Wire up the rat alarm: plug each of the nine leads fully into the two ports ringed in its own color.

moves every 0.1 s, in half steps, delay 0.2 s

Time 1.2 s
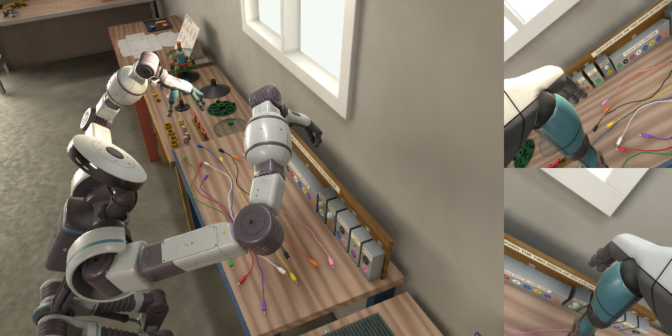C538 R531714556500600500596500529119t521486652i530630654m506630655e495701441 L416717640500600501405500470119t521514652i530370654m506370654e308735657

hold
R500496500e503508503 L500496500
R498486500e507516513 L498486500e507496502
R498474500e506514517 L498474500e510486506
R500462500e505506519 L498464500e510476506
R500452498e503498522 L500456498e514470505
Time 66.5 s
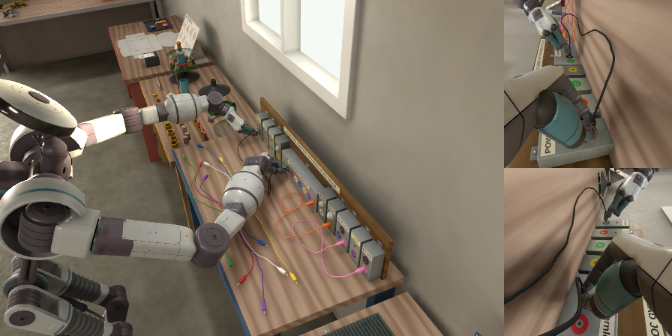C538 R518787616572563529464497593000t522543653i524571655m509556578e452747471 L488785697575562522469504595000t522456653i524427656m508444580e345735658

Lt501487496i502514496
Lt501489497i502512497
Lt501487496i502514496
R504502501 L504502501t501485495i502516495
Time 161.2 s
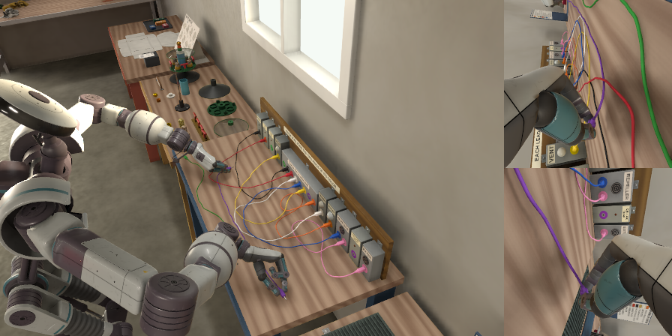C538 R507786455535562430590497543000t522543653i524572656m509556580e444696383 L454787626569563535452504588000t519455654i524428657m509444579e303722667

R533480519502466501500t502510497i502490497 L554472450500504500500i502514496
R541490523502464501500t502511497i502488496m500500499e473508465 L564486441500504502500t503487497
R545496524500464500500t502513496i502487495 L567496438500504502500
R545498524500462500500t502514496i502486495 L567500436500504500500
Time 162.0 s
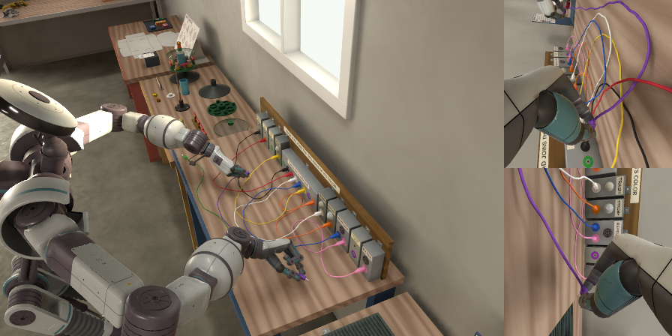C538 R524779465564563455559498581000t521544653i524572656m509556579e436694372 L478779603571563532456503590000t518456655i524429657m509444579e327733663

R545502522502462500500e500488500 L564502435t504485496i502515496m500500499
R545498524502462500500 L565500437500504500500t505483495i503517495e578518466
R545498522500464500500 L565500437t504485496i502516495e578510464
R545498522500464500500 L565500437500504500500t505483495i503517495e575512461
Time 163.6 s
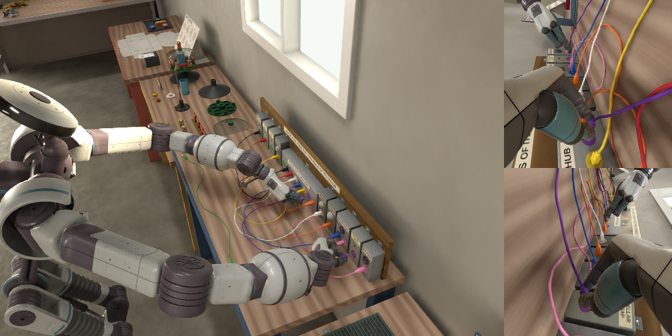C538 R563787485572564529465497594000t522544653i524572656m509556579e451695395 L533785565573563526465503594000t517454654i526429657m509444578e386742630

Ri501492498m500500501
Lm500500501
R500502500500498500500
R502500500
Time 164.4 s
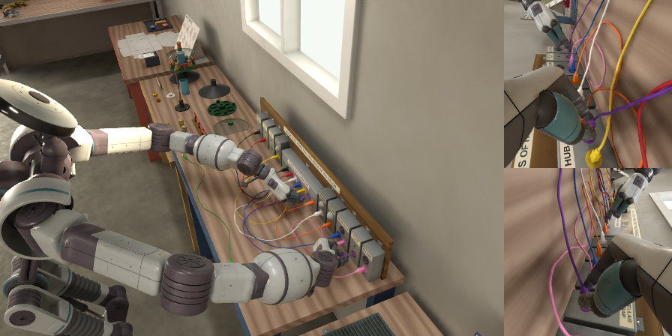C538 R563787485571563531462497593000t522544653i524572656m509556580e452696397 L533785565572564527463503593000t518455655i524428657m509444579e386743629

R507500504 L504500501
R507498502 L505498503
R509498504 L505500503500498500500
R509500504 L507500504
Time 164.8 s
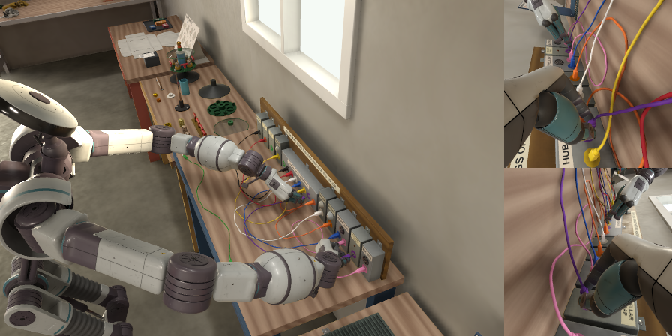C538 R565787486570563532461497592000t522544653i524572656m509556580e453697399 L534785566569566530458502591000t518455655i524428657m509444579e387744627

L509502504
Rt500508498i501491497 L511502503
Rt500509498i501489497
Rt501511497i502488496m500500499
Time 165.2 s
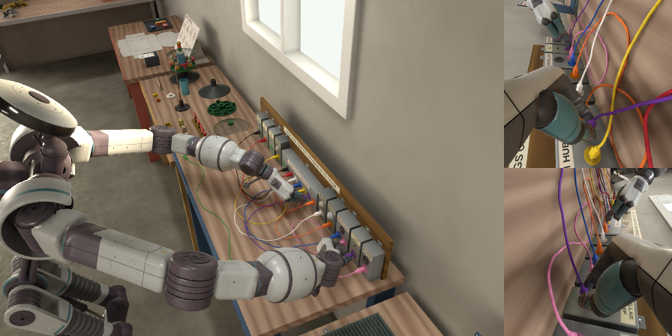C538 R566787486570563532461497592000t523544653i524572656m509556580e454697400 L535785567569566531457502590000t519455655i524428657m509444579e388744627

R502502501t501512496i502487496 Lt504486496i502514496
Rt501514495i502486495 Lt503486496i501513496
Rt502518494i503481494 Lt503485496i502514496m500500501
R505502503t503528489i505472488m500500501 L504500501t504480494i503520494
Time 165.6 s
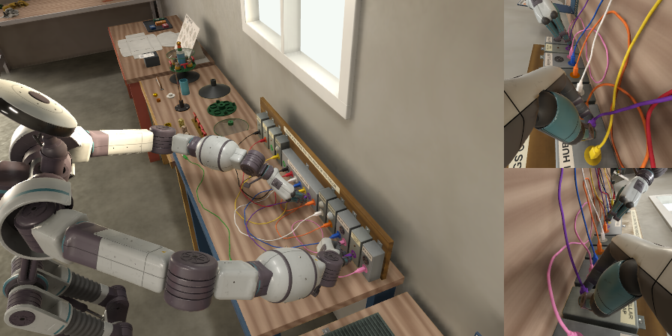C538 R566787486570563532461497592000t522544653i524572656m509556579e454697400 L536785567569566531457502590000t519455655i524428657m509444579e389744626

R507502504t503532486i506467485 L507500502t505478493i504522493
R512502507t504532486 L512500505t505475491i504525491m500500499
R516504508i505467484m500500499 L515504509t506471489i505528489
R519506510 L517506510t506468488i505531488
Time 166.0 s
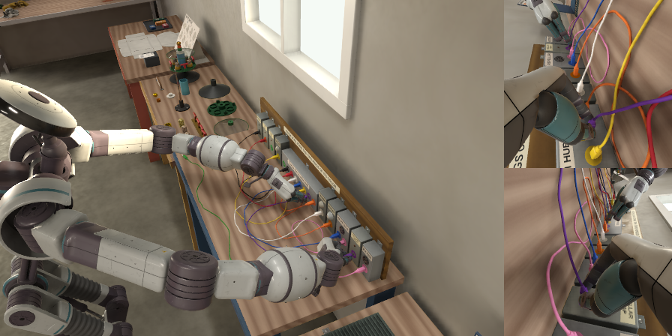C538 R567787486570563532461497592000t522545652i526571656m509556580e454697401 L536785567569566531457502590000t518455655i525429657m509444580e389743626

R518506508 L515506513t507465486i506533486
R520508507 L518508514t507462484i507536484
R521508509 L520510514t507461483i506538482
R521508509t503530487i506465484 L518510514
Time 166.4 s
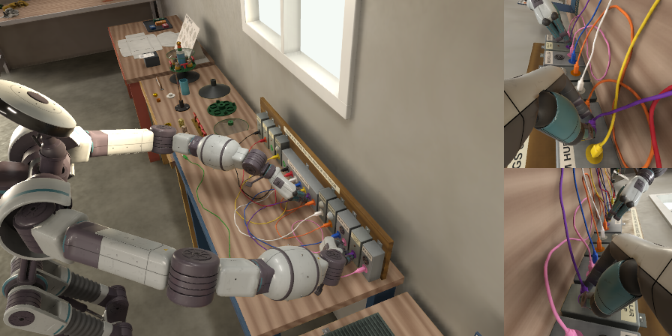C538 R569787487570563532461497592000t522546652i524572656m509556579e455699404 L538785567569566530458503591000t518454654i525429657m509444579e390743625

R523508509 L518510514
R523510509
hold
hold
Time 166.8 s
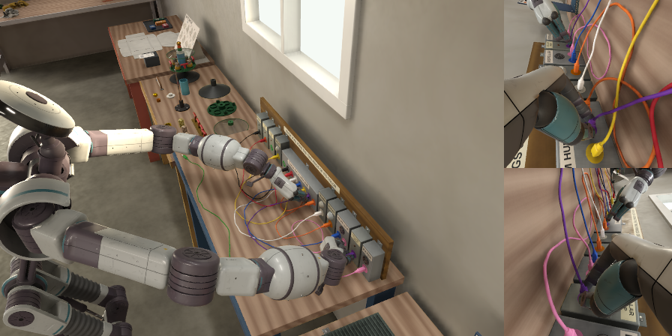C538 R569787487570563532461497592000t523546652i526572656m509556579e456699405 L539785568569566530458503591000t518454654i526429657m509444579e391742624

R516508506 L513510509
R509506504 L508506506
R504504501 L503504503
R500502500t502523492i503473489 L500502500t506471489i504530488e499492504
R500502500t501508498i501490497 L498500500t502490497i501511497e501492504
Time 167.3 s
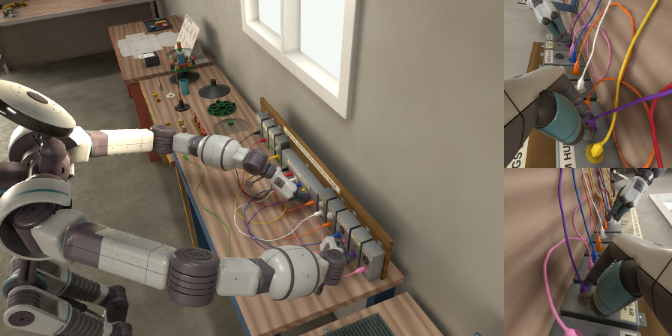C538 R569787487570563532461497592000t523546652i526572656m509556579e455699404 L538785568569566531457503590000t518454654i526429657m509444579e390743625

R500500500t501500500i501500500 L498500500t501500500i501500500
R500498500t501500500i501501500 L498498500t501501500i501500500
R498498499i501501500 L496496499i501500500
R493490498t500500499 L493490496t501501500i500500499
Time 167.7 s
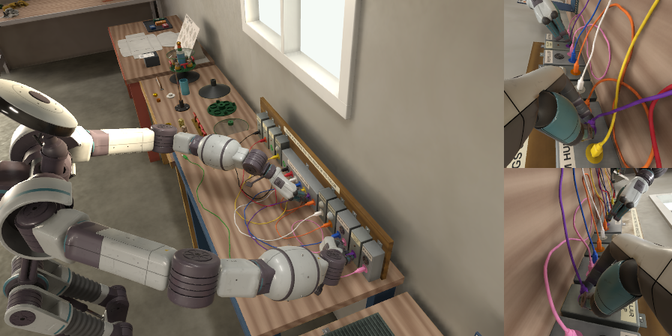C538 R569787487570563532461497592000t522544653i525572656m509556579e455698403 L538785568569566531457502590000t516454654i525428657m509444579e390742626

R484482494 L484480494
R466470488t500496499i500503499m500500501 L464472486t501504500i499497499m500500501
R448464482500502500500t499492500i498507498m500499506 L441472486500498500500t503505499i499495498m500501506
R433468486500512500500t499494501i497506499m500500507 L422478503500490500500t503507499i498494499m500500507
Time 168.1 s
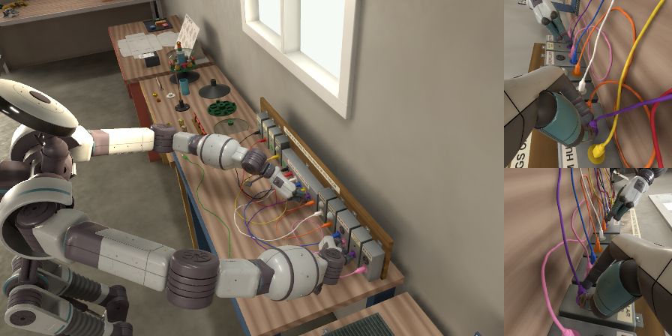C538 R567785487570563532461497592001t523544652i526575656m509556579e454696400 L537783567569566531457502590001t517456654i526426657m509444579e389742627

R425478496500522500500m500500507 L414486527500482500500m500500507
R427488506500528500500i499500500m500500507 L415494548500476500500
R434494510500532502500m500500503 L417498557502472500500t501501500m500500503
R439500513500534502500m500500503 L420504561502470501500m500500503e434526533
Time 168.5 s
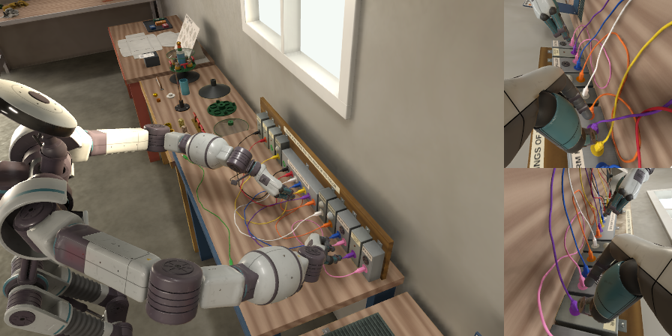C538 R554779483573563525470497595011t522537653i524580655m509555585e446689386 L521778568567565536451502587009t520462653i524421655m509445586e379746634

R441502512500534500500m500500503 L423504562502468501500e437520530
R439504513500534500500 L423502562502468500500m500500503e438518525
R440500515500534500500 L422500560502468500500e438516524
R440500515500534500500m500499502 L421502563500468500500m500500502e439514521
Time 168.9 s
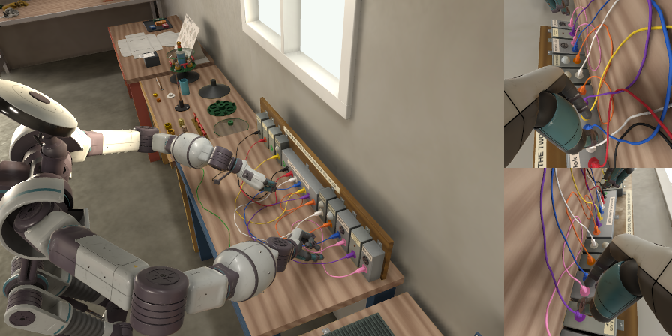C538 R540778485577564506494497600010t522537653i523580655m509555590e440686379 L503778582557565550433502575011t521464653i524420655m509445590e364752641

R442502514500536500500 L421504563500468500500m500501502e441510521
R441502512500536500500 L423504562502468501500e445506520
R442502514498534499500 L423502564502468501500e447502519
R444502514498534499500 L423502564502468501500e447500519
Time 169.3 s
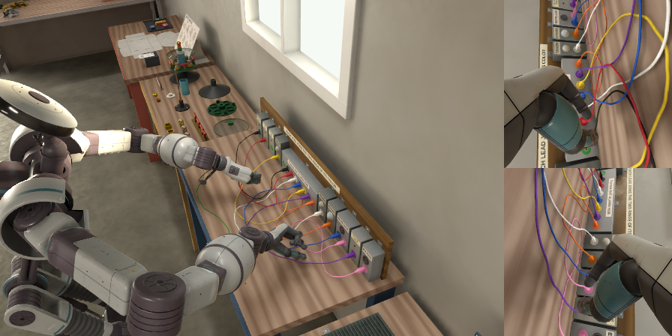C538 R527778487576564486521497598010t522537653i523580655m509554593e440689378 L485778595545565561418503557010t521464653i523420655m509445592e350755647

R444502514500534500500 L421504563502468501500e447498519
R442502516500536500500 L423502562502468500500e449494517
R444502514498536500500 L423502564502468500500e449492517
R444502516498536499500 L424502566502468501500e450490516
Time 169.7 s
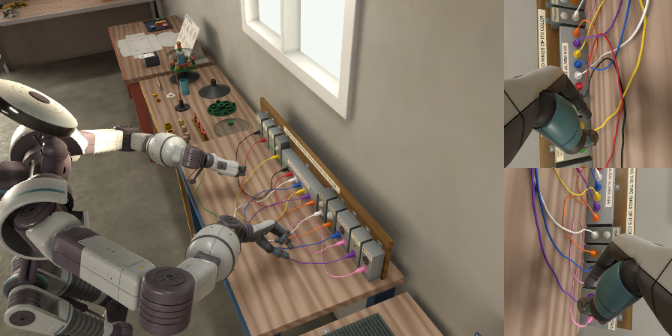C538 R514778489570564467545497589010t522537653i523580655m509554593e444691383 L467778609530564570407502537010t521464653i523420655m509446593e337754651

R444504514498536500500 L421504565500468502500e450488516
R446502515498536500500 L423502564500468502500e450484516
R444502516498536500500 L424502566502468501500e452482514
R444502516498536499500 L422502567502468501500e450480514
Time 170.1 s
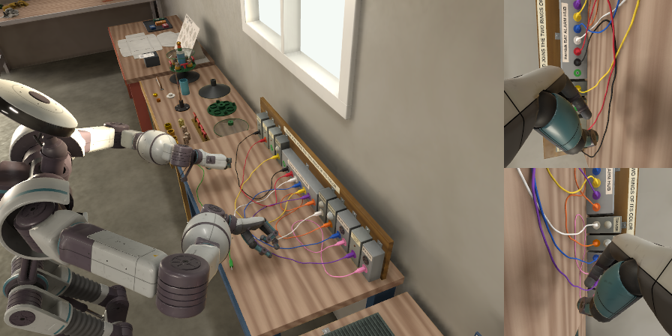C538 R501779491559564450567497574010t522537653i523580655m509554593e451693395 L450778624513564576401503515010t521464653i523420655m509446593e325752655

R446504513498536499500 L422504567502468500500e450478514
R446504513498536500500 L424504566500468500500e452474514
R446504513498536500500 L423502564500468502500e454470513
R448506515498536500500e521520575 L422502567502468501500e454468513
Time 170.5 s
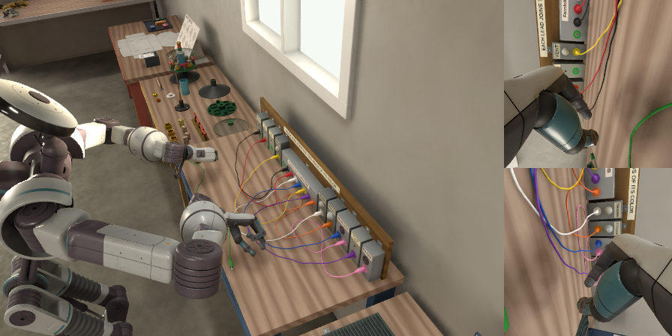C538 R488779493544563436584497554010t522537653i523580655m509554593e458697410 L432779638496563577400503492010t521464653i523420655m509446593e313747659

R448514515499536502500e525464601 L422506567502468501500e451466512
R450522514498536500500e524424624 L427516563500470500500
R452526514498534499500e516430624 L432528560500474500500
R459534510498526500500e508468591 L447536544500482502500
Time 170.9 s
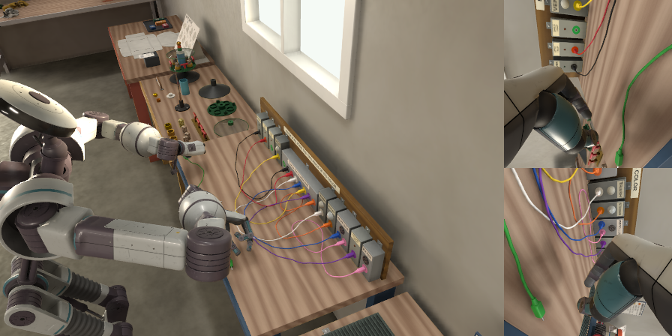C538 R475781495525564427595498531010t522537653i524580655m509554593e463698426 L414779652478563574405503469010t521464653i523420655m509446593e302740662

R471530507500516502500e503492555 L467526527500490502500
R486520503e501500529 L486514510
R496508501 L498504500500498500500
hold
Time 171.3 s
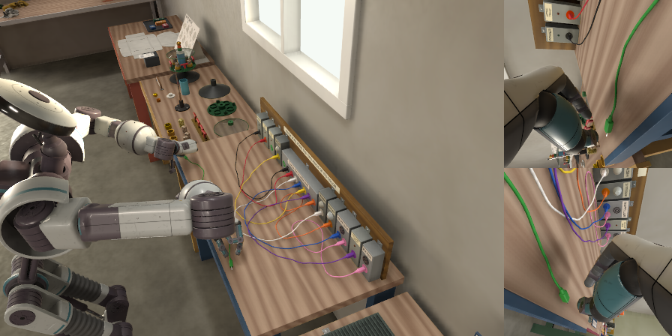C538 R465786497512562423599497513010t522537653i524580655m509554593e465689446 L402785662467563570410503456010t521464653i523420655m509446593e295734663

hold
hold
hold
R499514494500496500500e500490508 L503514505500488500500
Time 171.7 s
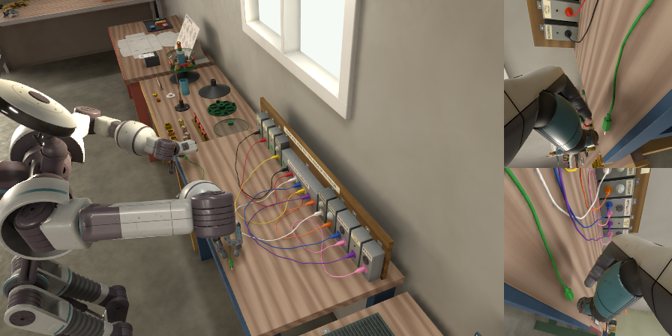C538 R464787497511563423599498512010t522537653i524580655m509554593e465689447 L402786662467563570411503455010t521464653i523420655m509446593e294735663

R495526489500492500500e499480521 L504526509500478500500
R496532493500492500500e500488518 L504534509500480500500
R500530498500494500500e501506512 L503532505502486500500
R500524498 L500524502502492500500
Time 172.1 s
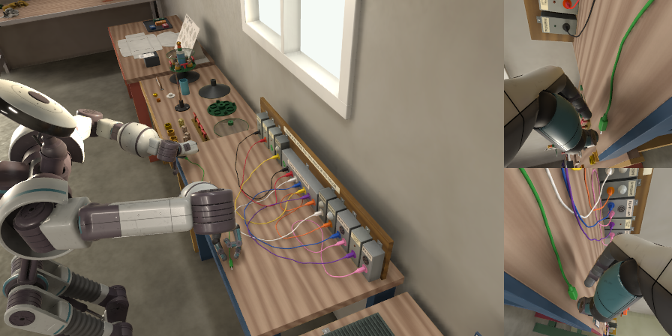C538 R464790496513563423599498515010t522537653i524580655m509554593e465687449 L402789663461563567415503448010t521464653i523420655m509446593e298739662

R500516498 L500516498
R500508500 L500506498500500500500
hold
Li500501499
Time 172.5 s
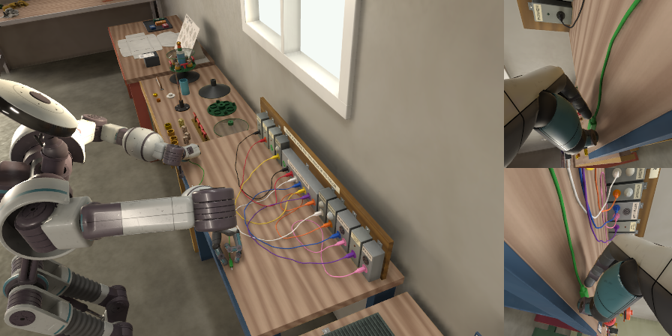C538 R464795496515563423598497517010t521537653i523580655m509554593e465689451 L402794664457563565419504442010t521464653i523420655m509446593e300744660

Ri500499500 Lt501500500
Rt501501500 Lt501498500i500504500
R500502500t501504500i501495500 L502504501500494500500t501495500
L503504503500490500500i501504500
R500502500500502500500i501494500 Lt501495500i501507500
